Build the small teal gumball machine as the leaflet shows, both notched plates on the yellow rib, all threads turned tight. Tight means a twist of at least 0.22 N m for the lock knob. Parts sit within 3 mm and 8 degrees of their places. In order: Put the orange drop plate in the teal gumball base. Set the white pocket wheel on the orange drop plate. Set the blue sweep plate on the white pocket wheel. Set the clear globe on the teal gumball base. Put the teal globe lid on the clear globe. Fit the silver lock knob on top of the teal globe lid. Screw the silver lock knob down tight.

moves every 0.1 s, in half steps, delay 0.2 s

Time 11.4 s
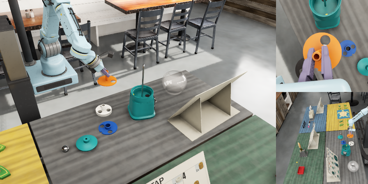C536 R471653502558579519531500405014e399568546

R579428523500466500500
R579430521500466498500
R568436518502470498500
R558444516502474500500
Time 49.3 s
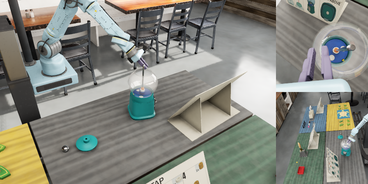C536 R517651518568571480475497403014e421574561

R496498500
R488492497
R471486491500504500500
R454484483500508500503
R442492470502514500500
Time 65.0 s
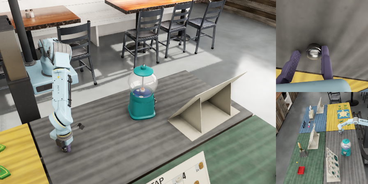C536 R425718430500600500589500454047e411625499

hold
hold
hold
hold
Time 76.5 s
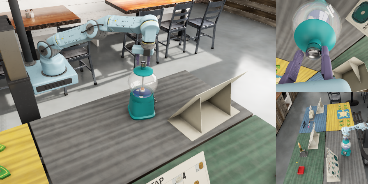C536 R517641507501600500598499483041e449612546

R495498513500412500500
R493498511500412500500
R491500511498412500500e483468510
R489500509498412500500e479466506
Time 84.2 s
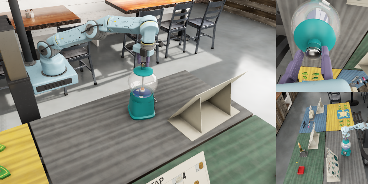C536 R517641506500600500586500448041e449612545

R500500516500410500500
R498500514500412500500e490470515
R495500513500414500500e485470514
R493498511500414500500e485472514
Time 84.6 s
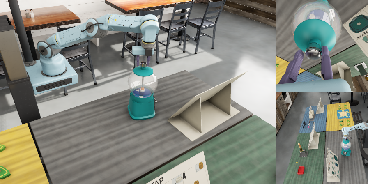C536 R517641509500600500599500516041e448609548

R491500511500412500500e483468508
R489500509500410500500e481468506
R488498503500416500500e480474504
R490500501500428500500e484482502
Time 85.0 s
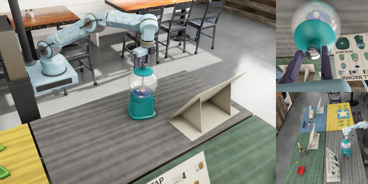C536 R516641511500600501574499567041e445603550

R491500495500448500460
R494500497500474500500
hold
hold
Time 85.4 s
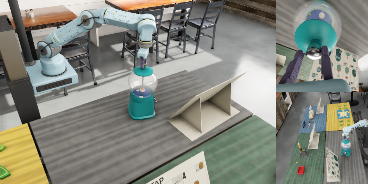C536 R514641512500600501521499598039e443599550

hold
hold
R500498500500510500500
R504498498500532500500
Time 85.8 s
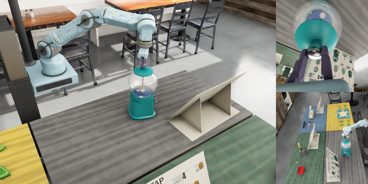C536 R513641512500600501518499598029e442598550

R506498497498556500500
R508498495498576500500
R507498493500590500500
R507498491500596500500
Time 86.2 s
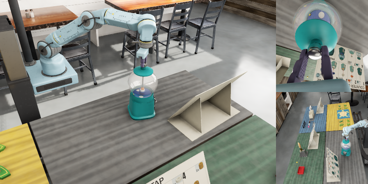C536 R514641511500600500539500592029e443600550

R505498489498596500500e518526502
R505498489498594500500e519528504
R503498490498594500500
R501498488500592500500
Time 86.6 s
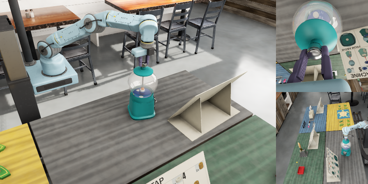C536 R516641510501600501584499554029e446605550

R497498488500594500500
R495498489500598500500
R493498489500600500500
R491498491500602500500
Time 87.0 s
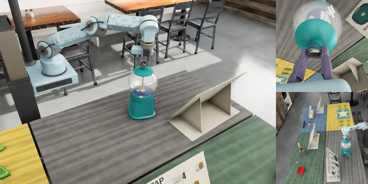C536 R516641507501600500597499477029e448609548

R489498491500604500500
R487498493500606500500
R485498496500610500500
R486498500500614500500
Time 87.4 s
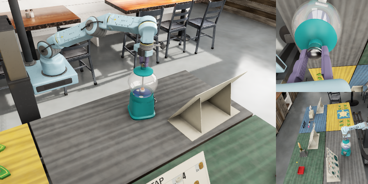C536 R515641505501600500562500422029e448608548

R484498502500614500500
R487498506500610500500
R487498508500608500500
R489498509500610500500
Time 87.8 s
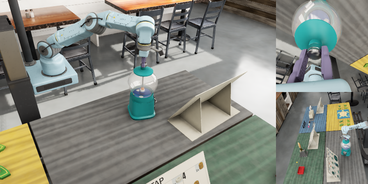C536 R512641504501600500473500404029e447605552

R491498511500608500500
R493498513500606500500
R495498513500604500500
R500498514500602500500
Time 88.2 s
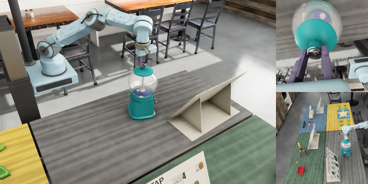C536 R510641506500600500411500454029e447602557

R502498514500600500500
R503498512500598500500
R505498511500596500500e510510515
R507498509500594500500
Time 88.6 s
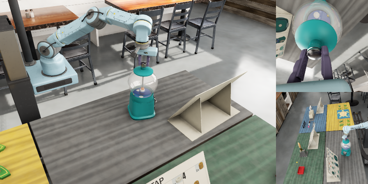C536 R509642509500600500404500529029e448601561

R509498507500592500500
R509498507500590500500
R509498505500580500500
R506498503500564500512
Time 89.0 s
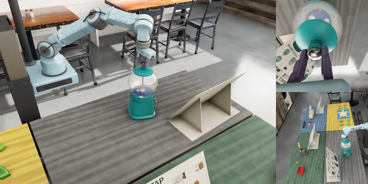C536 R511642511500600500440500580029e449603563

R504498502500538500500
hold
R500502498500502500500
hold
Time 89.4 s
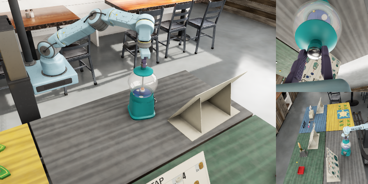C536 R512641512501600500491500600038e450604562

R500500500
hold
hold
R496500502500476500500
R492500505500452500500
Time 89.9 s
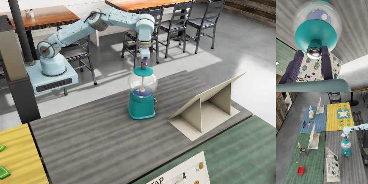C536 R512641512501600500492500600041e450604562

R490500501500430500500
R487500495500416500500
R487500491500410500500e490484497
R489500489500406500500e480476482
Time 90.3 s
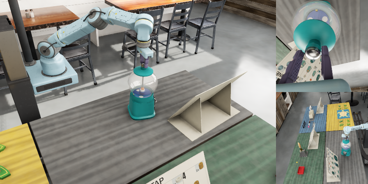C536 R511641512500600500453500588041e449602564

R490500487500406500500e479478478
R494500485500404500500e486492481
R498500486500400500500e492500483
R500500484500398500500
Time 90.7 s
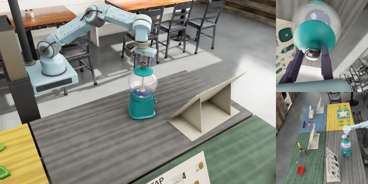C536 R508641509500600500407500537041e446598561

R502498484500398500500
R504500485500396500500
R508502485500394500500
R511500487500392500500
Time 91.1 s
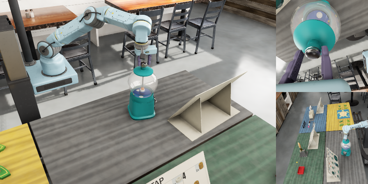C536 R509641506500600500408500462041e445599557

R515500490500388500500
R515500494502388500500
R518502496502388500500
R518500498500388500500
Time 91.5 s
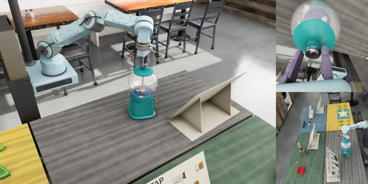C536 R511641504500600500466500406041e446603552

R517500504500386500500
R515500510500388500500
R513500511500390500500
R511502513500394500500
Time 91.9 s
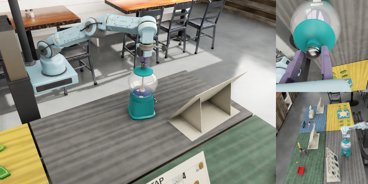C536 R515641504501600500549500413041e447609546

R508502513500402500500
R504500516500404500500
R502498514500408500500
R500500514500412500500
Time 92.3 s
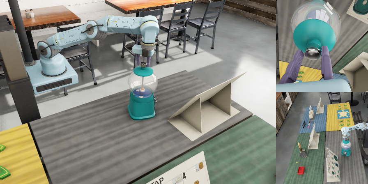C536 R517641507501600500596499473041e449612545

R498500516500414500500e490474515
R496500515498414500500e487470513
R493500509498412500500
R491498511500410500500
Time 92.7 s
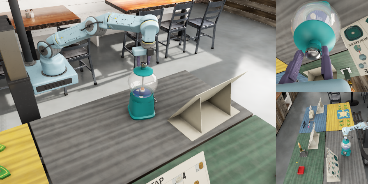C536 R517641510501600501592499539041e448608548

R489500509500410500500
R487500506500416500500
R488500501500428500500
R491498495500448500460e487486493
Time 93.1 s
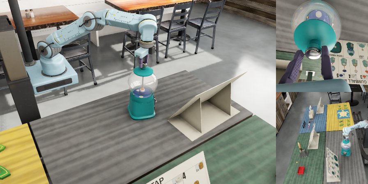C536 R515641512500600500555499584041e445602551

R495500494498476500500e491494493
R498500496498494500500
hold
hold
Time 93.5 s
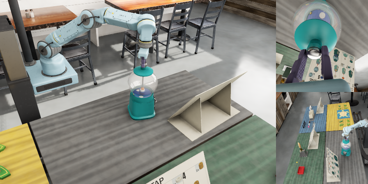C536 R514641512500600500519500598032e443599551

R500500498500502500500
R500500498500510500500
R502500498500532500500
R506500495500556500500
